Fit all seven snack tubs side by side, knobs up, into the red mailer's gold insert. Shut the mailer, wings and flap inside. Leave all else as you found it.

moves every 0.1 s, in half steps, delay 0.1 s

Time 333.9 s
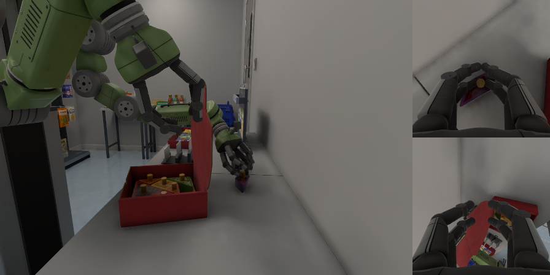C513 R489514346544585530415550483024t518480646i518520647m482520647r482480646e407507356 L530566421545565439419500441000t518506647i518493647m482484647r482515647e425521466

L496478501500508500500t500498498i500504497m500506498r500494498
L487468495500518500500t500496498i500507497m500509497r500491497
L470470484500528500500t500498499i500503499m500505498r500495498
L461474477500536500500
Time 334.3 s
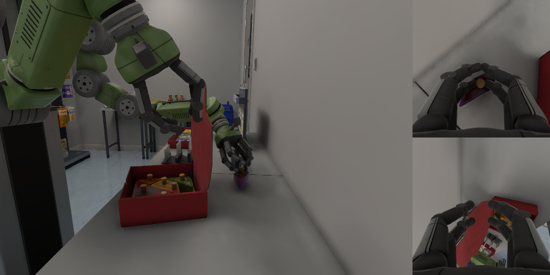C513 R489514346544585530415550483024t518480646i518520647m482520647r482480646e407507356 L528562420539565435414501449000t518506646i518494646m482485646r482513646e427520466

L454484475500538500500
L454492475500540500500t500498499
L456498476500540500500m500505499
L456504476500540500500
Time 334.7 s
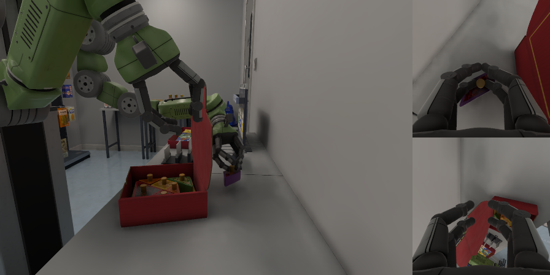C513 R489514346544585530415550483024t518480646i518520647m482520647r482480646e407507356 L520560415523566428404501471000t518506646i518493646m482485646r482513646e429518466

L454512473500538500500
L459522478500532502500
L473532485500520502500
L486528493500510500500
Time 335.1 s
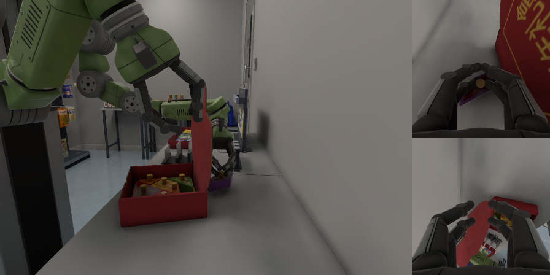C513 R489514346544585530415550483024t518480646i518520647m482520647r482480646e407507356 L510563409502566425400501498000t518507646i518493646m482485647r482513646e432517465

hold
L498500500
hold
hold
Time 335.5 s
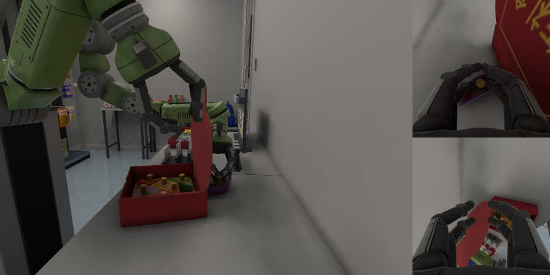C513 R489514346544585530415550483024t518480646i518520647m482520647r482480646e407507356 L509566409500566425400501501000t518507646i518493646m482485647r482513646e433518464

hold
hold
Lt500499499i500502499m500504498r500496499
Lt500505500i500496500m500501499r500501500
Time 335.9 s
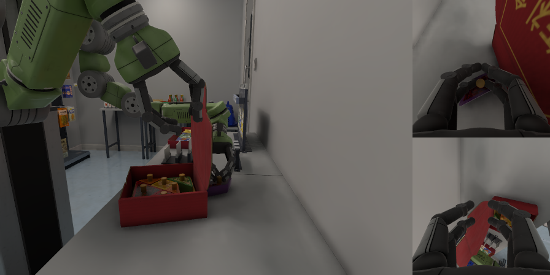C513 R489514346544585530415550483024t518480646i518520647m482520647r482480646e407507356 L509566409500566425400501501000t518507646i518493646m482485647r482513646e433518464

Lt500511501i500489501m500496500r500505501
Lt500512501i500487501m500495500r500506500
Lm500495500r500506500
Lt500504500
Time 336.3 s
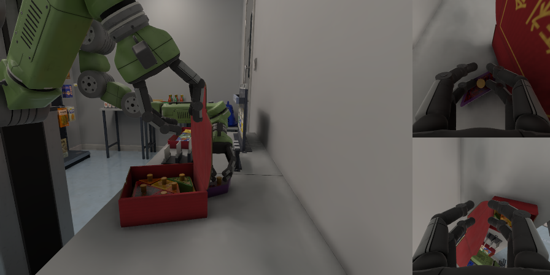C513 R489514346544585530415550483024t518480646i518520647m482520647r482480646e407507356 L509566409500566425400501501018t518517647i518484647m482482646r482518647e433518464

Lm500499500r500502500
hold
L498492500
L498478500
L497464507498502500500
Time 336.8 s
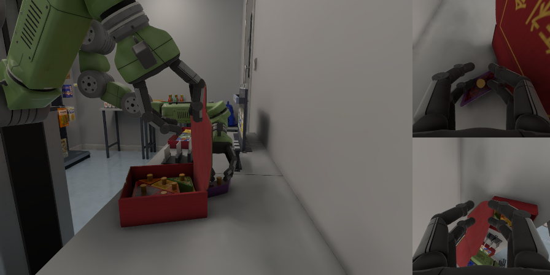C513 R489514346544585530415550483024t518480646i518520647m482520647r482480646e407507356 L509566409500566425400501501024t518520647i518480647m482480646r482520647e433518464

L495456517498504500500
L497460515500504502500
L500474498
L502492487
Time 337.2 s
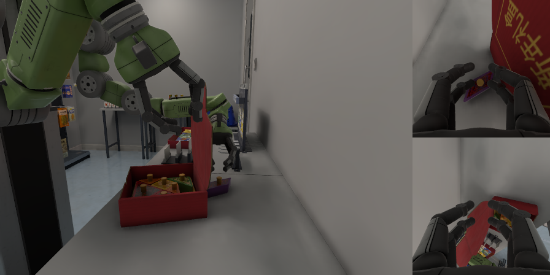C513 R489514346544585530415550483024t518480646i518520647m482520647r482480646e407507356 L509558411498565424400500503024t518520647i518480647m482480646r482520647e433515465

L500512488
L499518494
hold
hold
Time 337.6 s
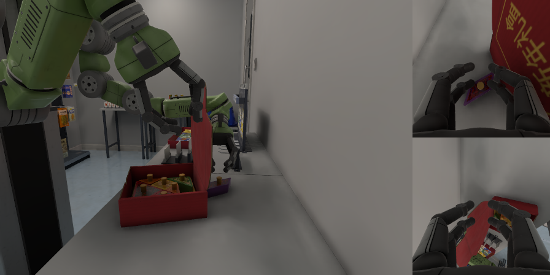C513 R489514346544585530415550483024t518480646i518520647m482520647r482480646e407507356 L509559409497566425400500503024t518520647i518480647m482480646r482520647e434515464

hold
L498514502
L498528502
L498534502
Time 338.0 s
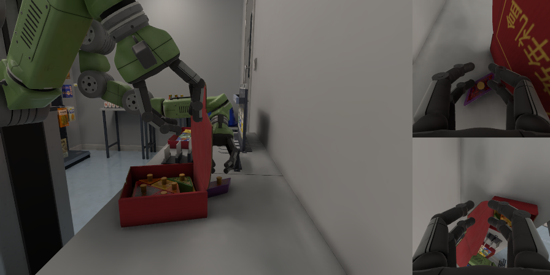C513 R489514346544585530415550483024t518480646i518520647m482520647r482480646e407507356 L509560409498566425400500503024t518520647i518480647m482480646r482520647e434515464

L498528502
L496518501
hold
L498498500
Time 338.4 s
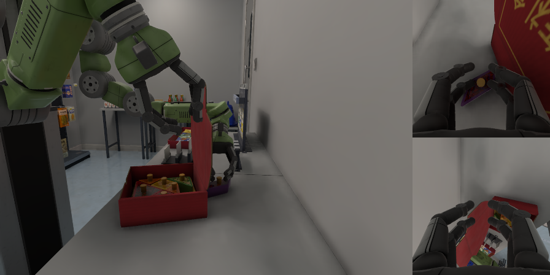C513 R490514346544585530415550483024t518480646i518520647m482520647r482480646e407507356 L509566409497566425400500503024t518520647i518480647m482480646r482520647e434517464

hold
Lt500497500i500503500m500502500r500497500
Lt500495500i500505500m500505500r500495500
Lt500495500i500505500
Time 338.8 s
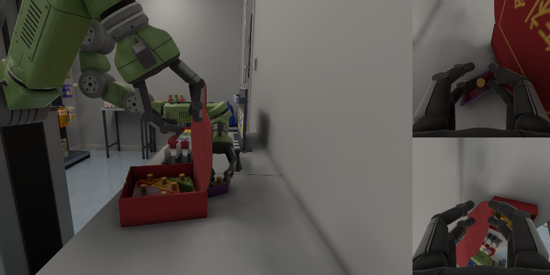C513 R489514346544585530415550483024t518480646i518520647m482520647r482480646e407507356 L509566409498566425400500503023t518519647i518480647m482480646r482520647e434517464

Lt500495500i500505500m500505500r500495500
Lt500495500i500505500m500505500r500495500
Lt500495500i500505500m500505500r500495500
Lt500495500i500506500m500500499r500500499
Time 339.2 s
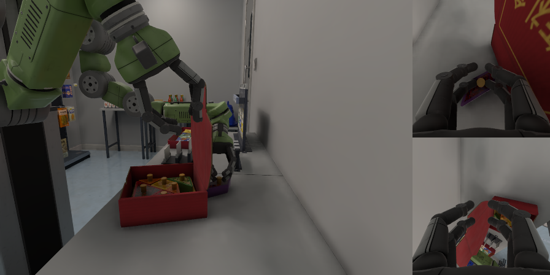C513 R489514346544585530415550483024t518480646i518520647m482520647r482480646e407507356 L509566409498566425400500503011t518513647i518486647m482485647r482515647e434517464

Lt500495500i500506500m500499500
Lt500495500i500506500r500500499
Lt500499499i500502499m500503499r500497499
L498496500t500497498i500506497m500509497r500492498
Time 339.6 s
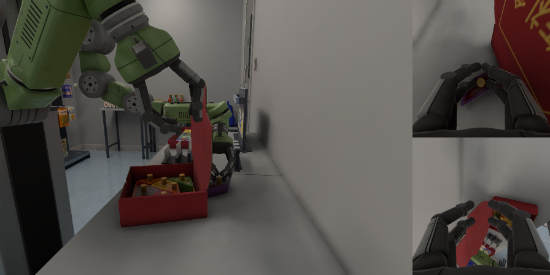C513 R489514346544585530415550483024t518480646i518520647m482520647r482480646e407507356 L509566409498566425400500503000t518507647i518492647m482484647r482516646e434517464

L503482504498494500500t500496497i500507495m500510496r500490497
L509468506498486500500t500495498i500507497m500510497
L526464517500470500500t500498499i500503498m500505498r500495498
L542468528500458500500i500503499
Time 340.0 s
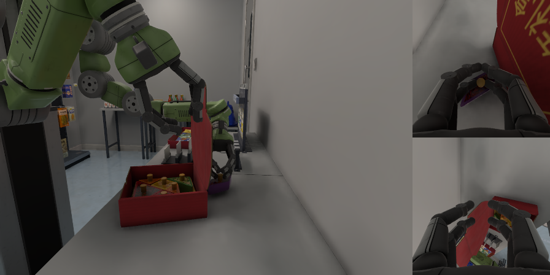C513 R490514346544585530415550483024t518480646i518520647m482520647r482480646e407507356 L510563410501565424400500498000t518506646i518494646m482486646r482514646e433517465

L554480534500450500500
L558494537500446498500
L558510537500448498500
L554522534500452498500
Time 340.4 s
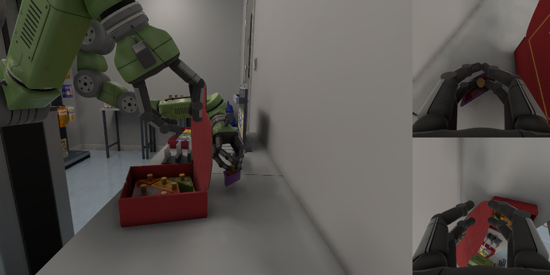C513 R489514346544585530415550483024t518480646i518520647m482520647r482480646e407507356 L522559416526565429406499465000t518507646i518493646m482486646r482514646e428518466

L535532524502464500500
L516532511502478500500
L503522504
L498506500500496498500
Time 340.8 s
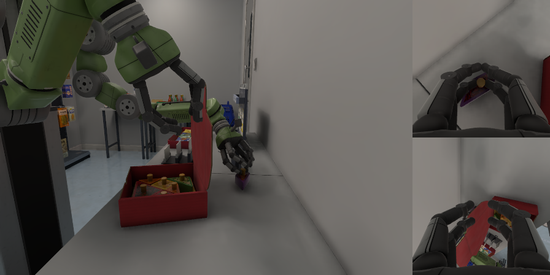C513 R489514346544585530415550483024t518480646i518520647m482520647r482480646e407507356 L530564421542566438417500444000t518507646i518493646m482486646r482514646e426520466

hold
L498498500
hold
hold
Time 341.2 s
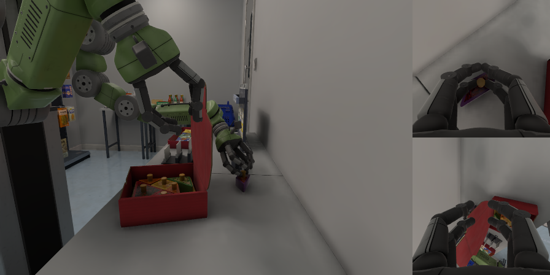C513 R489514346544585530415550483024t518480646i518520647m482520647r482480646e407507356 L531566422545565439419500441000t518507646i518493646m482486646r482514646e425521466

hold
hold
hold
hold
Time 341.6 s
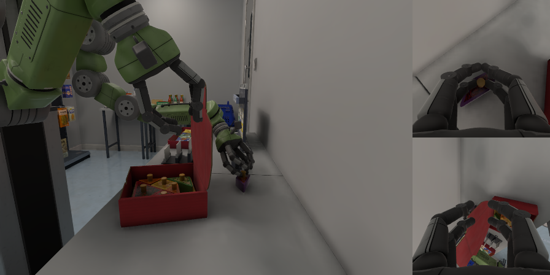C513 R489514346544585530415550483024t518480646i518520647m482520647r482480646e407507356 L531566422545565439419500441000t518507646i518493646m482486646r482514646e426521466

Lt500502500i500499499m500503499r500497499
Lt500508501i500492501m500498500r500502500
Lt500512501i500487501m500495501r500506501
Lt500511500i500488501m500494500r500506500
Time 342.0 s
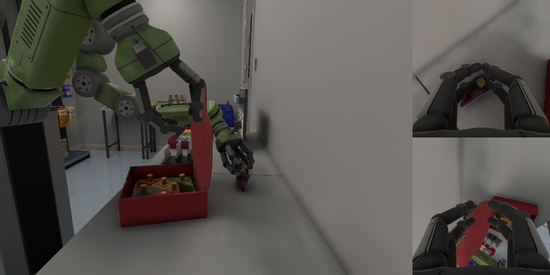C513 R489514346544585530415550483024t518480646i518520647m482520647r482480646e407507356 L531566422545565439419500441000t518508646i518493646m482486646r482514646e426521466

hold
Lm500498500r500502500
Lt500501500
L498496500
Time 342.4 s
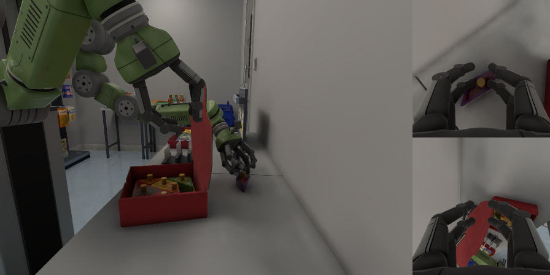C513 R489514346544585530415550483024t518480646i518520647m482520647r482480646e407507356 L531566422545565439419500441024t518520646i518480647m482480647r482520646e426521466

L498484500
L498470500
L498456498500502500500
L499452496
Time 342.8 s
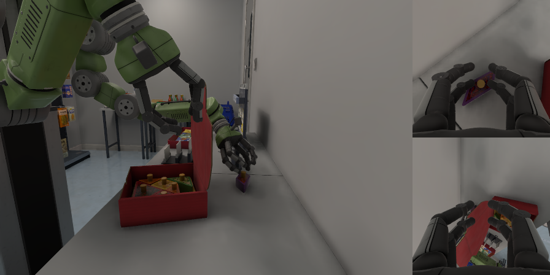C513 R489514346544585530415550483024t518480646i518520647m482520647r482480646e407507356 L531562422545565439419500441024t518520646i518480647m482480647r482520647e425520466

L502468489
L504492487
L500510500502500502500
L496514513
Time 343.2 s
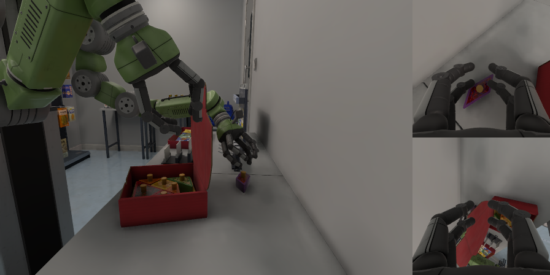C513 R489514346544585530415550483024t518480646i518520647m482520647r482480646e407507356 L531557420544565439419500442024t518520646i518480647m482480647r482520647e426518465

L495510513500500500500
hold
hold
hold
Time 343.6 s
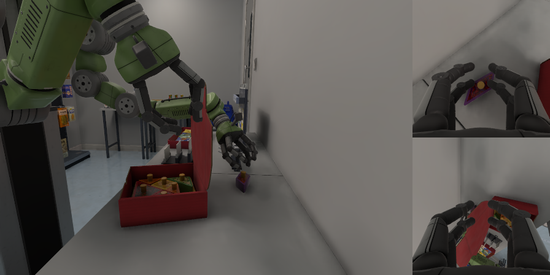C513 R489514346544585530415550483024t518480646i518520647m482520647r482480646e407507356 L531559421544566439419500442024t518520646i518480647m482480647r482520647e426519466

L500514500
L500528500
L498534500
L498526500
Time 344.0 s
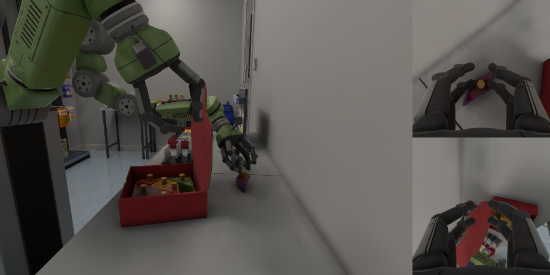C513 R489514346544585530415550483024t518480646i518520647m482520647r482480646e407507356 L531563421544566439419500442024t518520646i518480647m482480647r482520647e426519466

L498516500
L498504500
hold
hold
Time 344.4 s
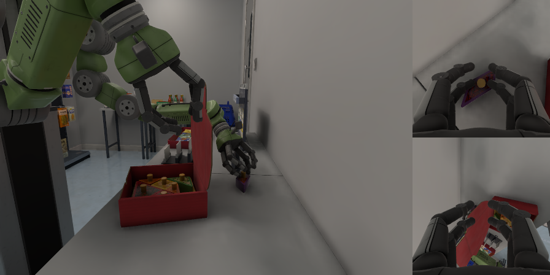C513 R489514346544585530415550483024t518480646i518520647m482520647r482480646e407507356 L531566421544566439419500442024t518520646i518480647m482480647r482520647e426520466

Lt500498500i500503500m500503500r500497500
Lt500496500i500505500m500505500r500495500
Lt500496500i500505500m500506500r500495500
Lt500496500i500505500m500506500r500495500
Lt500496500i500505500m500506500r500495500
Lt500496501i500505500m500501500r500499500
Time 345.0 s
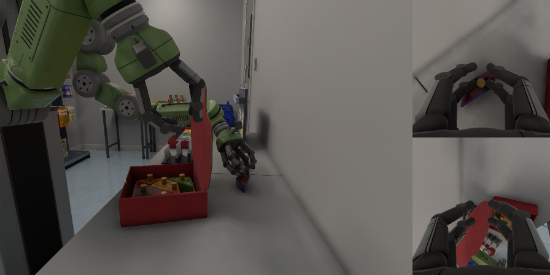C513 R489514346544585530415550483024t518480646i518520647m482520647r482480646e407507356 L531566421544566439419500442015t518516646i518485647m482485647r482516647e426520466

Lt500496500i500505500
Lt500495500i500505500m500500499
Lt500495500i500505500
Lt500495500i500505500
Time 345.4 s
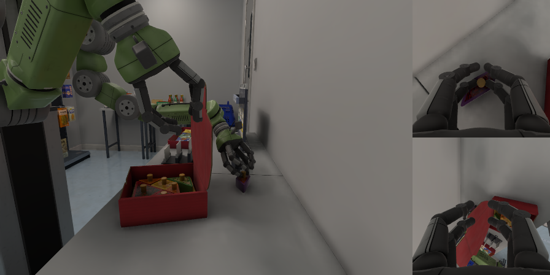C513 R489514346544585530415550483024t518480646i518520647m482520647r482480646e407507356 L531566421544566439419500442004t518511647i518490647m482485647r482516647e426520466

Lt500495500i500504500
Lt500498499i500504498m500506498r500494498
L498496500500502500500t500496497i500508495m500510496r500490496
L496484499500508500500t500499498i500505497m500507498r500493498
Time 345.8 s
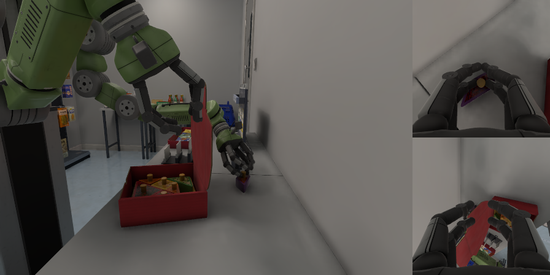C513 R489514346544585530415550483024t518480646i518520647m482520647r482480646e407507356 L531566421544566439419500442000t518507647i518493647m482485647r482515647e426520466

L491468496500516500500
L470460484500530500500t500498499m500505498
L449460471500544500500
L442474467500552500500
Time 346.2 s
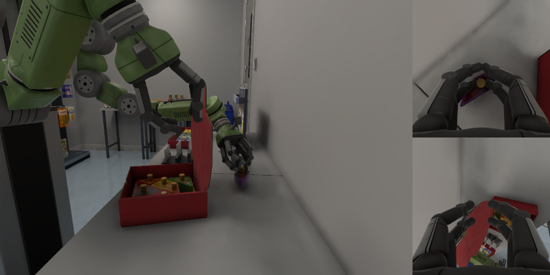C513 R489514346544585530415550483024t518480646i518520647m482520647r482480646e407507356 L528561420536566434412500452000t518508646i518495646m482486647r482514647e428518466

L444488466500556500500
L442512465498554500500
L442530467498548500500
L458538476500534500500
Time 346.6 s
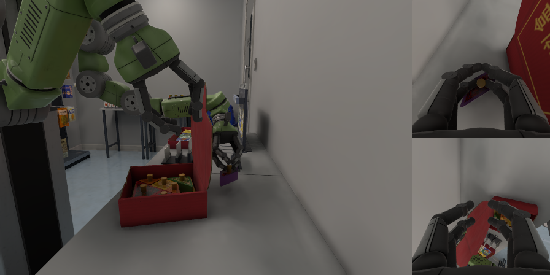C513 R489514346544585530415550483024t518480646i518520647m482520647r482480646e407507356 L516559412510566425401501487000t518508646i518495646m482486646r482514647e432516465

L477532486500516500500
L489520496r500495498
hold
hold
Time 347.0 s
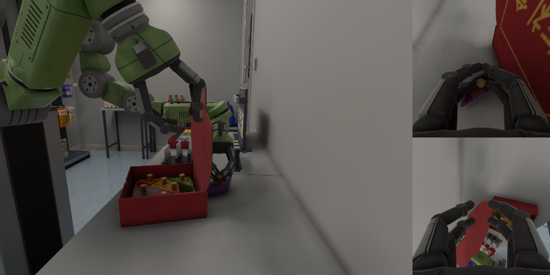C513 R489514346544585530415550483024t518480646i518520647m482520647r482480646e407507356 L509566408498566425400500502000t518508646i518495646m482486646r482514647e434517464

hold
hold
L500498500500502500500
hold
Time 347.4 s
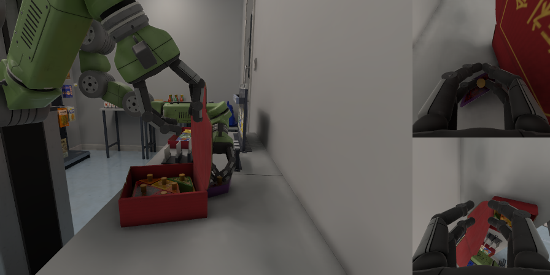C513 R489514346544585530415550483024t518480646i518520647m482520647r482480646e407507356 L509566409498566425400500502000t518508646i518495646m482486646r482514647e434517464

Lt500499500i500502499m500504499r500496499
Lt500504500i500495500m500500499r500500499
Lt500510501i500488501m500496500r500504500
Lt500512500i500486501m500494500r500506500
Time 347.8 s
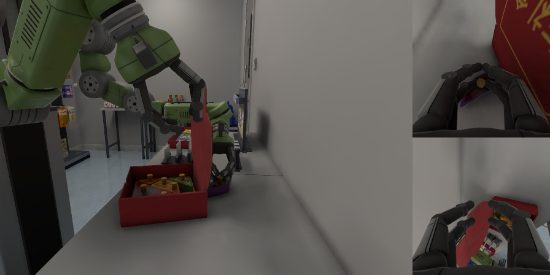C513 R489514346544585530415550483024t518480646i518520647m482520647r482480646e407507356 L510566408498566425400500503000t518508646i518494646m482486646r482514647e435517464

Lm500494500r500506500
Lt500504500m500496500r500503500
Lm500499500
hold
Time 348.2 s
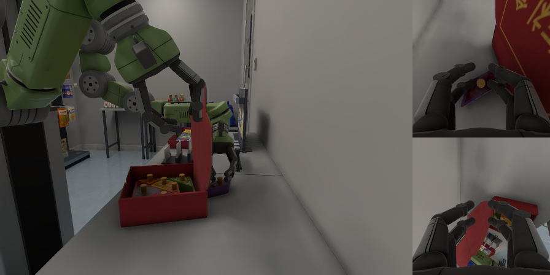C513 R489514346544585530415550483024t518480646i518520647m482520647r482480646e407507356 L510566408498566425400500503023t518520646i518481647m482480646r482520647e435516464

L498492502
L498478502
L501464506
L507456513
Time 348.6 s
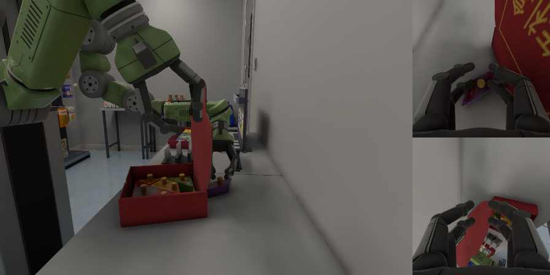C513 R489514346544585530415550483024t518480646i518520647m482520647r482480646e407507356 L510563409498566425400500503024t518520647i518480647m482480646r482520647e434516464

L504462511
L496472499498500500500
L490492490
L490510490500502502500
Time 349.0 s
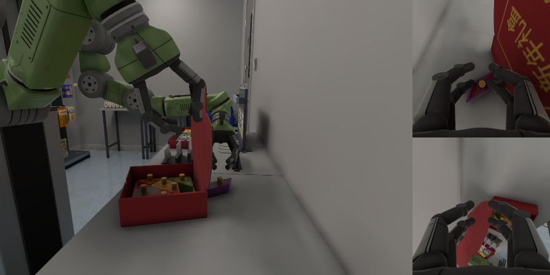C513 R489514346544585530415550483024t518480646i518520647m482520647r482480646e407507356 L510557410498565424400500503024t518520647i518480647m482480646r482520647e435514465

L495516495
hold
hold
hold
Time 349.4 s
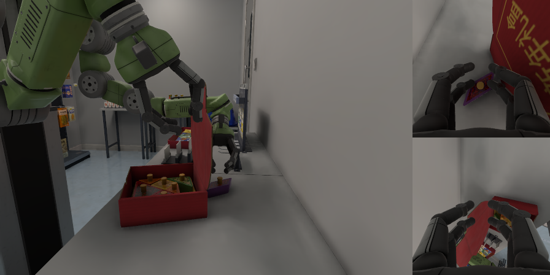C513 R489514346544585530415550483024t518480646i518520647m482520647r482480646e407507356 L509559409497566425400499504024t518520647i518480647m482480646r482520647e435514464

hold
L498514500
L500528500
L498534500
L498528502
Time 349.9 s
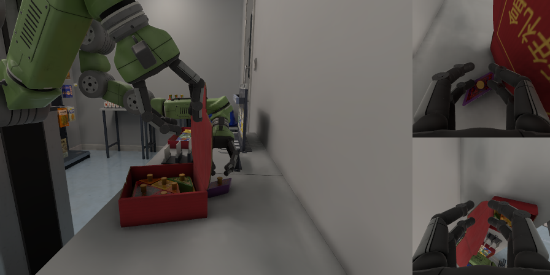C513 R489514346544585530415550483024t518480646i518520647m482520647r482480646e407507356 L509562409497566425400499504024t518520647i518480647m482480646r482520647e435515464

L498518502
hold
hold
hold
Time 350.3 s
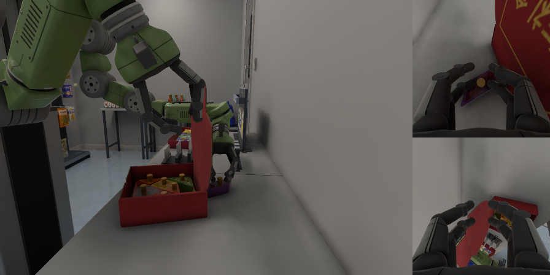C513 R489514346544585530415550483024t518480646i518520647m482520647r482480646e407507356 L510567409497565424400499504024t518520647i518480647m482480646r482520647e435516464

Lt500495500i500506500m500504500r500495500
hold
Lt500495500i500506500m500504500r500495500
Lt500495500i500506499m500504500r500495500
Lt500495500i500506500m500504500r500495500
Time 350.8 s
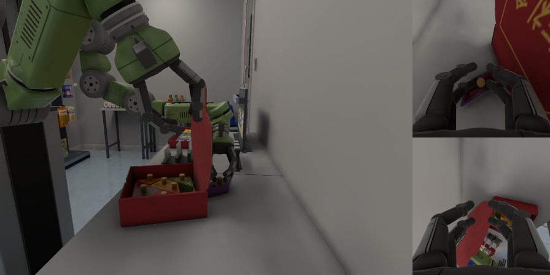C513 R489514346544585530415550483024t518480646i518520647m482520647r482480646e407507356 L510567409497566425400499504015t518515647i518485647m482483646r482516647e435516464

Lt500495500i500506500m500505500r500495500
Lt500495500i500505500m500499500r500500499
Lt500495500i500506500m500499500r500500499
Lt500495500
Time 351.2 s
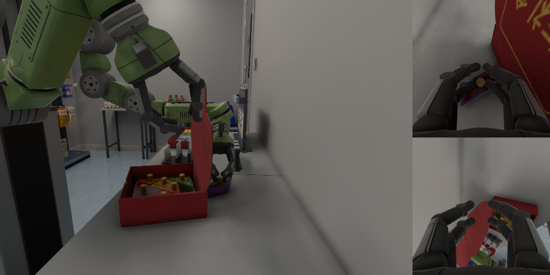C513 R489514346544585530415550483024t518480646i518520647m482520647r482480646e407507356 L510566409497566425400499504002t518509647i518491647m482485647r482514647e435516464

Lt500498499i500504498m500507498r500493498
L500490502500496500500t500496497i500508495m500512496r500489496
L505474503500490500500t500498498i500504497m500508498r500493498
L516464511500480498500
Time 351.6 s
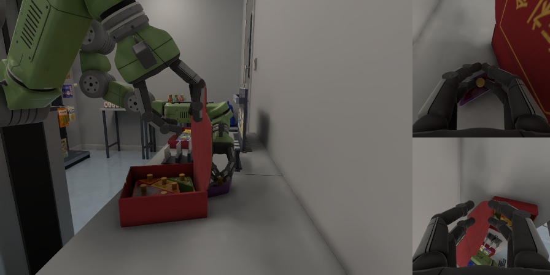C513 R489514346544585530415550483024t518480646i518520647m482520647r482480646e407507356 L510566409497566425400499504000t518507647i518494647m482485647r482513646e435516464

L533464524502464498500t500498499m500506498
L547474533500452500500
L554486536500446500500
L558502537500446500500
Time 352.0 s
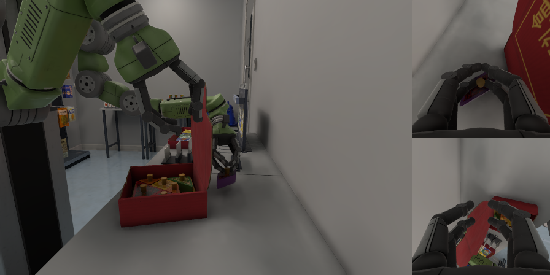C513 R489514346544585530415550483024t518480646i518520647m482520647r482480646e407507356 L517560413515566426402500480000t518507646i518494646m482485647r482513647e430516465

L558516537500448498500
L545528530500458498500
L524534518500472498500
L507528507500484500500
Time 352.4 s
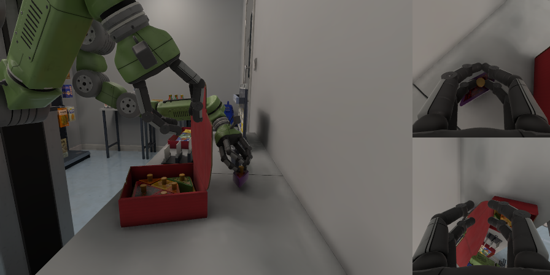C513 R489514346544585530415550483024t518480646i518520647m482520647r482480646e407507356 L529563421540566436415499447000t518507646i518494646m482486647r482513647e427519466

hold
hold
L498498500
hold
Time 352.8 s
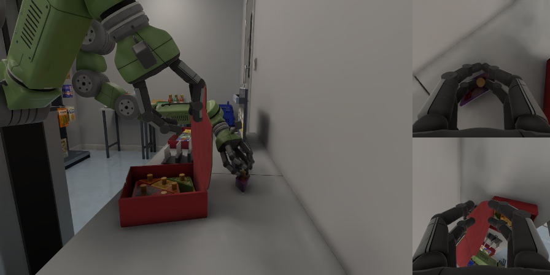C513 R489514346544585530415550483024t518480646i518520647m482520647r482480646e407507356 L530566421544566439419499441000t518507646i518494646m482486647r482513647e426520466

hold
hold
Lt500500499i500502499m500505498r500495498
Lt500505500i500495500m500501499r500500499
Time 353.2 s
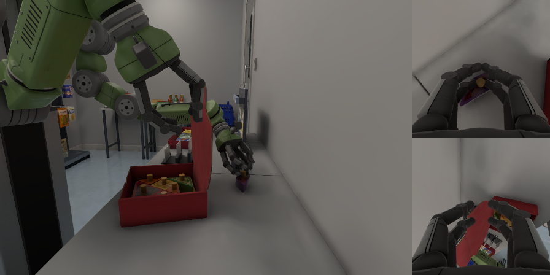C513 R489514346544585530415550483024t518480646i518520647m482520647r482480646e407507356 L530566421544566439419499441000t518507646i518494646m482486647r482513647e426520466

Lt500510501i500488501m500496500r500505500
Lt500511501i500486501m500495500r500507500
Lm500495500r500506500
Lt500504500
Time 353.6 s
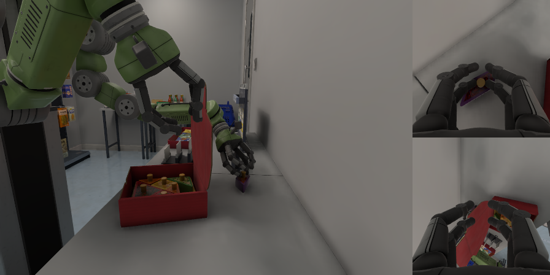C513 R489514346544585530415550483024t518480646i518520647m482520647r482480646e407507356 L530566421544566439419499441015t518516647i518485647m482483647r482517646e426520466

Li500498500r500501500
hold
L498492500
L498478500
L498468500
